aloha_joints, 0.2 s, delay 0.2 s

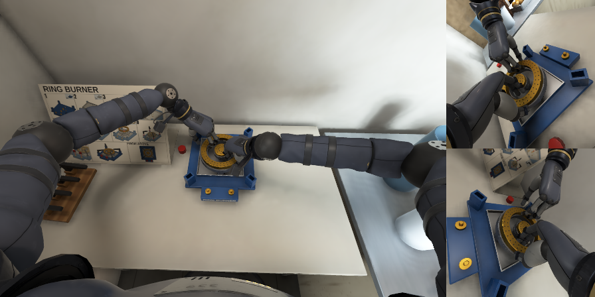R joints 68 29 -99 102 37 -46 43, 497 5 79, 6 -2 -100, 66 75 3, 14, tips 13 33 123, 23 61 125, 6 61 126, -10 43 56, -22 41 51. L joints 64 35 -80 72 108 -63 -77, 553 122 92, 5 -2 -100, 19 98 -1, 30, tips 15 -25 124, 24 -69 125, 6 -70 125, -10 -40 66, -21 -39 59. Torso joints 792. Base. Head 6 54. Camera 122 7 673, 58 6 -81, 10 -100 0
[1.117, 0.604, -1.392, 1.263, 1.877, -1.093, -1.341, 0.31, 0.015, -0.025, 0.124, 0.024, -0.069, 0.125, 0.006, -0.070, 0.125, -0.010, -0.040, 0.066, -0.021, -0.039, 0.059, 1.186, 0.503, -1.729, 1.778, 0.654, -0.795, 0.747, 0.14, 0.013, 0.033, 0.123, 0.023, 0.061, 0.125, 0.006, 0.061, 0.126, -0.010, 0.043, 0.056, -0.022, 0.041, 0.051, 0.792, 0.000, 0.000, 0.000, 0.099, 0.950]

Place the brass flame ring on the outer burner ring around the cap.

[1.125, 0.608, -1.388, 1.271, 1.877, -1.102, -1.332, 0.30, 0.016, -0.025, 0.124, 0.024, -0.069, 0.125, 0.007, -0.069, 0.125, -0.010, -0.040, 0.066, -0.022, -0.039, 0.059, 1.183, 0.500, -1.733, 1.773, 0.652, -0.796, 0.746, 0.00, 0.017, 0.057, 0.114, 0.022, 0.050, 0.121, 0.005, 0.046, 0.118, -0.010, 0.042, 0.056, -0.021, 0.041, 0.051, 0.792, 0.000, 0.000, 0.000, 0.098, 0.950]
